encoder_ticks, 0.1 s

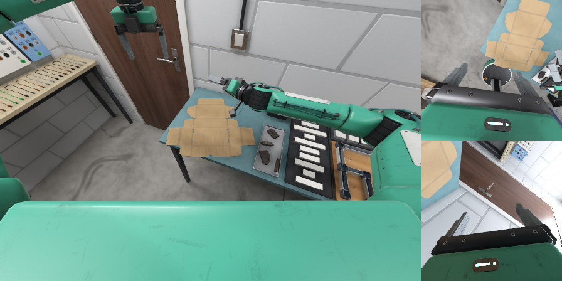R joints 72 43 -85 110 9 -25 -64, 680 -39 291, 71 67 -21, -35 61 71, 110. L joints 114 36 -99 83 108 -97 47, 648 216 430, 0 0 -100, 0 -100 0, 110. Torso joints 732. Base. Head 0 56. Camera 127 0 671, 56 0 -83, 0 -100 0
2868,2538,1080,3297,2149,1761,1317,110,3346,2458,920,2994,3282,940,2580,110,732,0,0,2048,2047,2685

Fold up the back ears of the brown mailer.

2824,2500,1140,3234,2268,1584,1504,110,3346,2458,920,2994,3282,939,2580,110,732,0,0,2048,2046,2686
